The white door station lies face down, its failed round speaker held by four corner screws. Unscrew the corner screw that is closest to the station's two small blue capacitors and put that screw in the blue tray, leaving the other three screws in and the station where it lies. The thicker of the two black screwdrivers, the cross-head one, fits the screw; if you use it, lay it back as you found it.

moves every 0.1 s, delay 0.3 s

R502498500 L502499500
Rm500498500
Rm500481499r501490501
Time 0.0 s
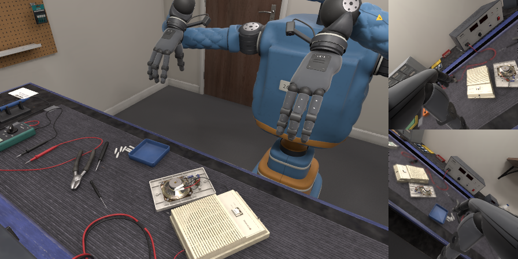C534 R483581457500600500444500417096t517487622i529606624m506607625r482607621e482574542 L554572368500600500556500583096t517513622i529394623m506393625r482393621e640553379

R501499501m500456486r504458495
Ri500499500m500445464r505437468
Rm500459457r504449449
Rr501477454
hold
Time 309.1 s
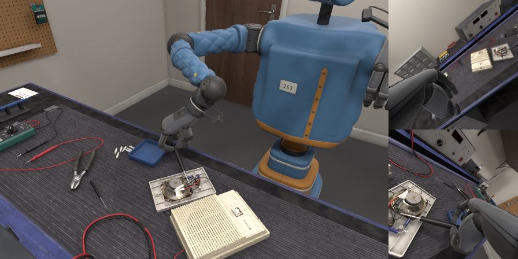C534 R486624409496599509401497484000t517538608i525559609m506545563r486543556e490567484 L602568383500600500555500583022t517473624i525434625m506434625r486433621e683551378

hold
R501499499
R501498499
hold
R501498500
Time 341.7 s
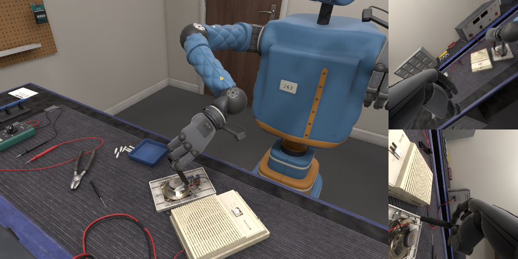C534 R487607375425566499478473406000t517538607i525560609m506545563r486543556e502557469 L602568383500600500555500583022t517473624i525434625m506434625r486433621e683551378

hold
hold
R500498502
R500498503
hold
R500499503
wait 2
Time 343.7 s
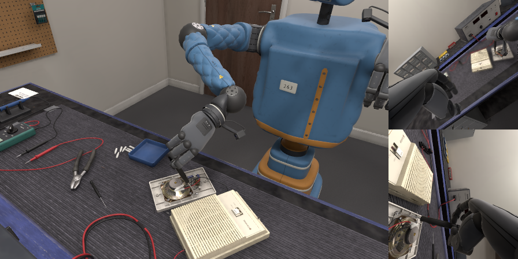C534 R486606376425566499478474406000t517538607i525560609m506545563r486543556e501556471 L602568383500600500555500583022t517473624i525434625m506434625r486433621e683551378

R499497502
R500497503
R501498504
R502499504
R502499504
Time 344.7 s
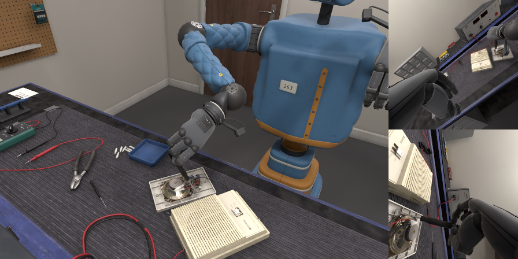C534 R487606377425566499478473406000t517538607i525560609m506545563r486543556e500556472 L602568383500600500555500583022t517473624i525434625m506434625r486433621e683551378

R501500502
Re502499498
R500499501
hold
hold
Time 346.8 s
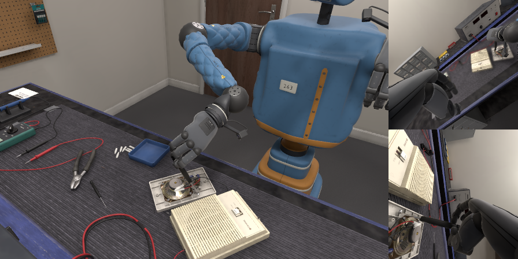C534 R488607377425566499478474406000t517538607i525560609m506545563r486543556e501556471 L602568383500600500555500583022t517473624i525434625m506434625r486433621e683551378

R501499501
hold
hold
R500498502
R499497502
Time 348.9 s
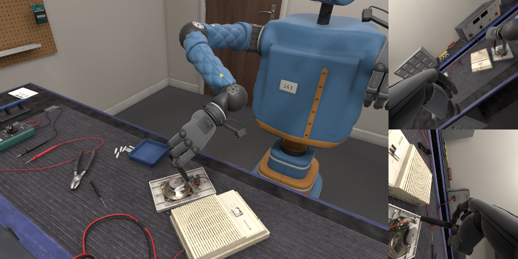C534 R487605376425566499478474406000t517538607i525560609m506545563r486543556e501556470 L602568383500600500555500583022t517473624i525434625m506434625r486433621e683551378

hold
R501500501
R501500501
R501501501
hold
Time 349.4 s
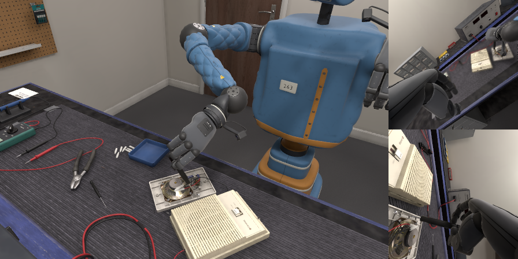C534 R487606375425566499478474406000t517538607i525560609m506545563r486543556e502557470 L602568383500600500555500583022t517473624i525434625m506434625r486433621e683551378

hold
hold
R501498502
hold
R500498503
R500499503
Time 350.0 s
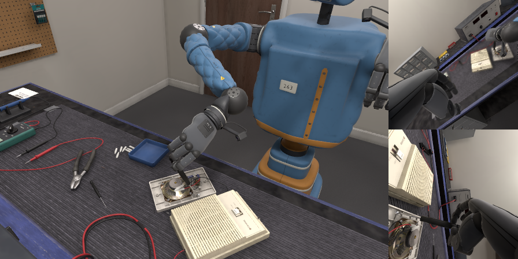C534 R487607375425566499478474406000t517538607i525560609m506545563r486543556e502557469 L602568383500600500555500583022t517473624i525434625m506434625r486433621e683551378

hold
R501499503
hold
R500498503
hold
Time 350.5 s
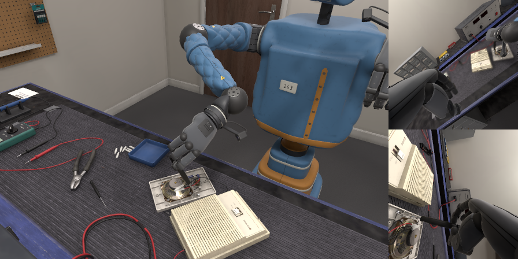C534 R488607375425566499478473406000t517538607i525560609m506545563r486543556e502557470 L602568383500600500555500583022t517473624i525434625m506434625r486433621e683551378

R500498502t502506497i499494497
hold
hold
R500499502
R499499502
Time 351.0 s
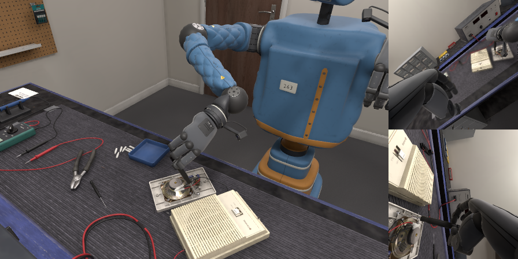C534 R488607376425566499478474406000t517538607i525560609m506545563r486543556e501557470 L602568383500600500555500583022t517473624i525434625m506434625r486433621e683551378

R499499503
hold
R501498502
R501498502
R501499503
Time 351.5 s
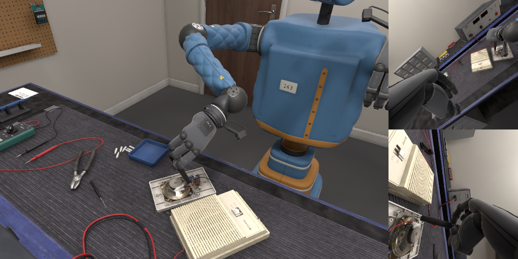C534 R487607376425566499478474406000t517538607i525560609m506545563r486543556e501557470 L602568383500600500555500583022t517473624i525434625m506434625r486433621e683551378

hold
R501498502
R501498502
R501498502
hold
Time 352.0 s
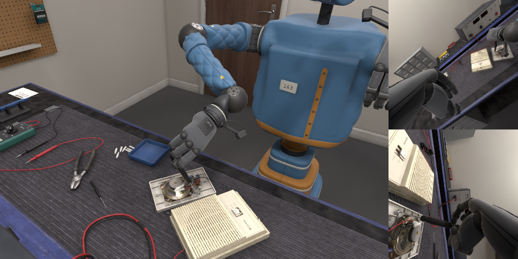C534 R488607377425566499478473406000t517538607i525560609m506545563r486543556e501557471 L602568383500600500555500583022t517473624i525434625m506434625r486433621e683551378

R501499502
hold
hold
R500498502
Re502498498
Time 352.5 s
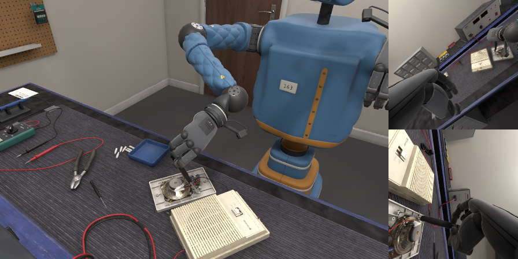C534 R488607377425566499478474406000t517538607i525560609m506545563r486543556e501557471 L602568383500600500555500583022t517473624i525434625m506434625r486433621e683551378

hold
hold
R501499501
R502499501
hold
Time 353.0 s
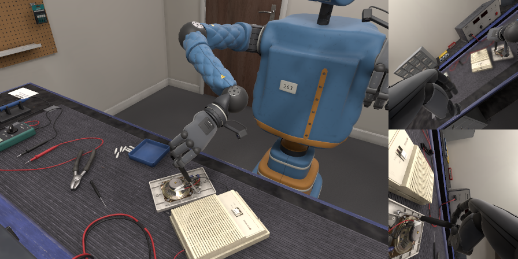C534 R488607377425566499478473406000t517538607i525560609m506545563r486543556e501556471 L602568383500600500555500583022t517473624i525434625m506434625r486433621e683551378

R501498501
R501498501
R502498501
hold
R501499500
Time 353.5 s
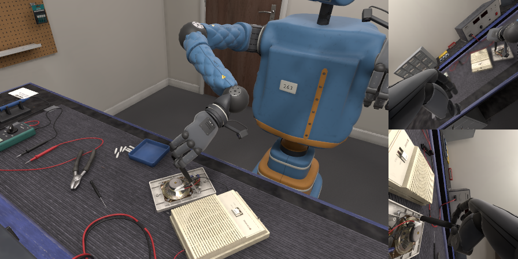C534 R488607377425566499478474406000t517538607i525560609m506545563r486543556e501556471 L602568383500600500555500583022t517473624i525434625m506434625r486433621e683551378

hold
hold
hold
R500497502
R499496502
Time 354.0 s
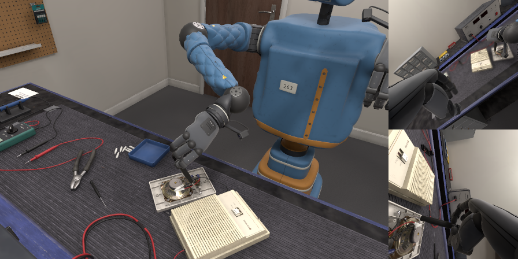C534 R489607377425566499478474406000t517538607i525560609m506545563r486543556e501556470 L602568383500600500555500583022t517473624i525434625m506434625r486433621e683551378

R498496501
R498497501
R499497501
R500496502
R500496502
R500496502
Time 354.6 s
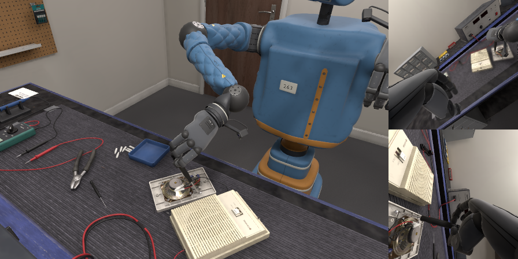C534 R488606377425566499478474406000t517538607i525560609m506545563r486543556e501556471 L602568383500600500555500583022t517473624i525434625m506434625r486433621e683551378

R500497503
R501499504
R502499504
R502499504
R502499503
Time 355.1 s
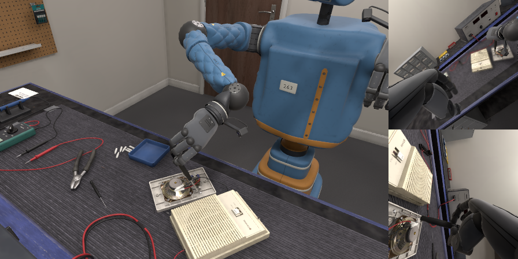C534 R488605377425566499478474406000t517538607i525560609m506545563r486543556e501555471 L602568383500600500555500583022t517473624i525434625m506434625r486433621e683551378

R501500502
R501501501
R501501501
R501501502
R501501502
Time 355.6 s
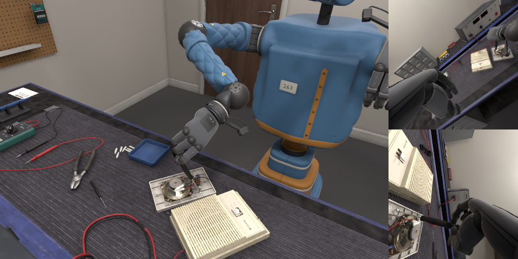C534 R489605378425566499478473406000t517538607i525560609m506545563r486543556e500555472 L602568383500600500555500583022t517473624i525434625m506434625r486433621e683551378

hold
hold
hold
hold
hold
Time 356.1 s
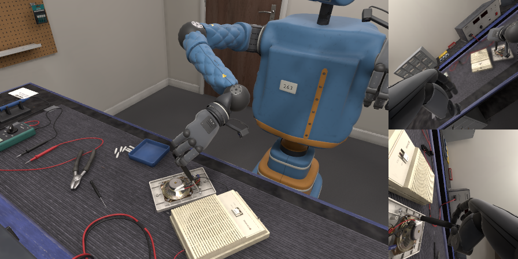C534 R489607378425566499478474406000t517538607i525560609m506545563r486543556e501556471 L602568383500600500555500583022t517473624i525434625m506434625r486433621e683551378

hold
R501499502
hold
R501498502
R501498502
R502498502
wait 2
R502499501
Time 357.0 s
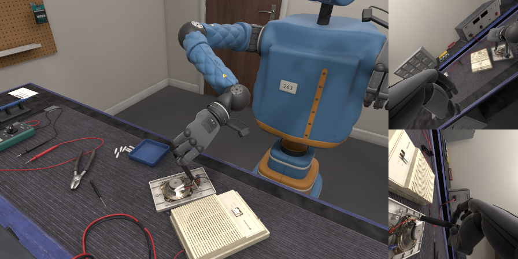C534 R490607379425566499478474406000t517538607i525560609m506545563r486543556e500556471 L602568383500600500555500583022t517473624i525434625m506434625r486433621e683551378

hold
hold
R501498500
hold
R501498500
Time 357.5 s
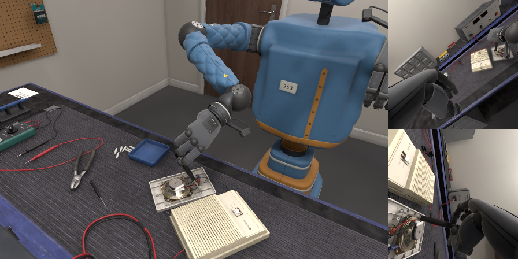C534 R490607379425566499478473406000t517538607i525560609m506545563r486543556e501556471 L602568383500600500555500583022t517473624i525434625m506434625r486433621e683551378

R500499500
R500499500
R500498500
hold
hold
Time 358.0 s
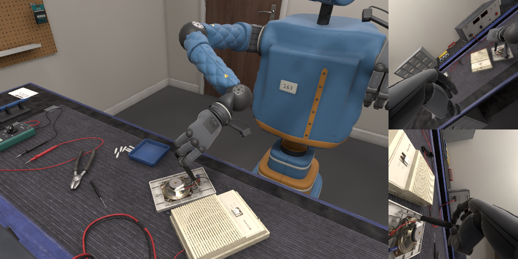C534 R491607378425566499478474406000t517538607i525560609m506545563r486543556e501556471 L602568383500600500555500583022t517473624i525434625m506434625r486433621e683551378

hold
hold
R500499502
R499499502
R499499503
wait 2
R499498501
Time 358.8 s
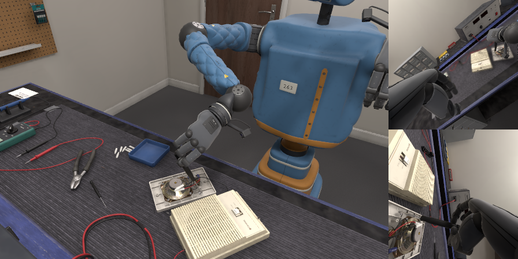C534 R490607378425566499478473406000t517538607i525560609m506545563r486543556e501556471 L602568383500600500555500583022t517473624i525434625m506434625r486433621e683551378

hold
hold
R500499500
hold
R500499500
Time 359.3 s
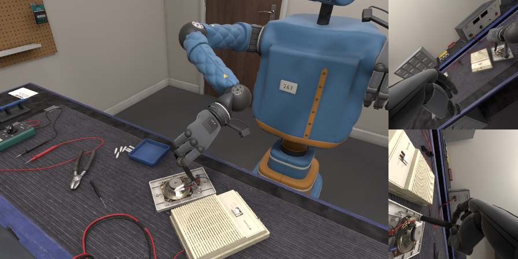C534 R490607378425566499478474406000t517538607i525560609m506545563r486543556e501556471 L602568383500600500555500583022t517473624i525434625m506434625r486433621e683551378

hold
R500498501
R500498501
hold
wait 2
R501498502
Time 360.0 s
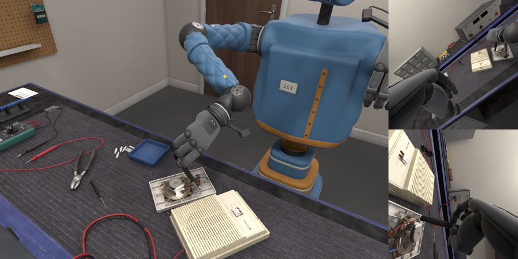C534 R490607377425566499478474406000t517538607i525560609m506545563r486543556e501556470 L602568383500600500555500583022t517473624i525434625m506434625r486433621e683551378

R501497503
R500497504
R500498504
R500498503
R499498503
R498498503
R498498502
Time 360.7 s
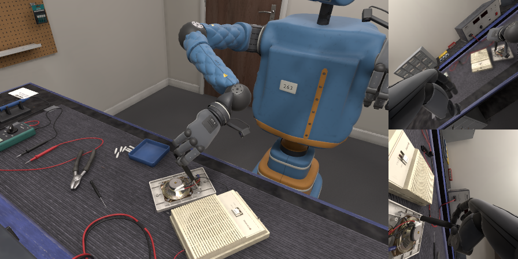C534 R490606378425566499478473406000t517538607i525560609m506545563r486543556e501556471 L602568383500600500555500583022t517473624i525434625m506434625r486433621e683551378

R498498502e501497500
hold
R499498501
R499499501
R499499501
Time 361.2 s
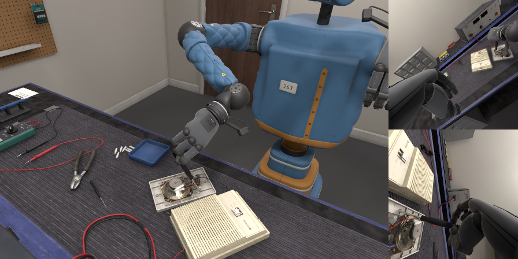C534 R489606379425566499478473406000t517538607i525560609m506545563r486543556e500555472 L602568383500600500555500583022t517473624i525434625m506434625r486433621e683551378

R499500501
R500501501
hold
R501499501
hold
